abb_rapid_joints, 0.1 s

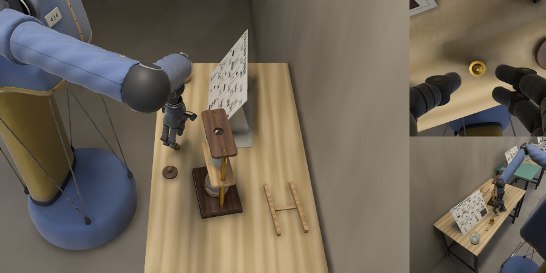R joints 98 23 -127 122 -57 -11 -75, 556 -70 73, -1 0 -100, -20 -98 0, 40, tips 0 -32 177, 15 31 178, -15 30 178. Torso joints 733. Base. Camera 924 -1182 1421, -15 64 -75, 97 23 1
MoveAbsJ [97.6,22.5,-126.8,121.7,-57.2,-10.7,-74.7], vmax, fine, tool0;
g_MoveTo 39.7;
Set_thumb [0.0,-32.0,176.7];
Set_index [15.2,30.6,177.7];
Set_middle [-15.2,29.9,177.9];
Set_torso [733.2];
Set_base [0.0,0.0,0.0];

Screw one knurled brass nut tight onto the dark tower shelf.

MoveAbsJ [97.3,22.3,-127.1,121.4,-56.8,-11.0,-74.9], vmax, fine, tool0;
g_MoveTo 40.3;
Set_thumb [0.0,-32.4,176.8];
Set_index [15.2,30.9,177.8];
Set_middle [-15.2,30.2,178.0];
Set_base [0.0,-0.2,0.0];
